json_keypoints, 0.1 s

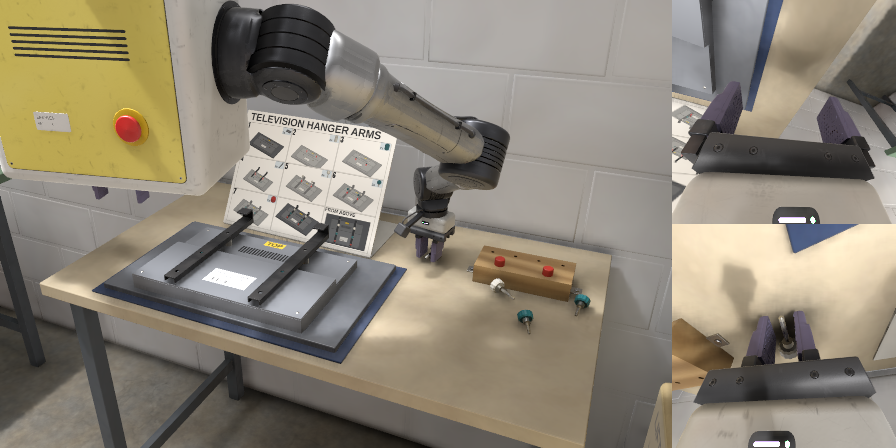R 523 -390 823, 1 0 -100, 37 93 0, 26. L 400 299 959, 0 0 -100, 0 100 0, 94. Base. Camera -749 -486 1531, 87 22 -45, 24 -97 -1
{"right": {"points": [521.8, -389.9, 942.8, 514.1, -411.4, 822.8, 531.1, -368.9, 822.8]}, "left": {"points": [400.1, 298.9, 1078.9, 400.1, 355.9, 958.9, 400.1, 241.9, 958.9]}, "base": [0.0, 0.0, 0.000]}

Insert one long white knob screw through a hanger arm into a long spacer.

{"right": {"points": [522.6, -390.0, 936.0, 514.7, -411.4, 816.0, 531.7, -368.9, 816.0]}, "left": {"points": [400.0, 299.0, 1078.6, 399.9, 356.0, 958.6, 400.0, 242.0, 958.7]}, "base": [0.0, -0.2, 0.000]}
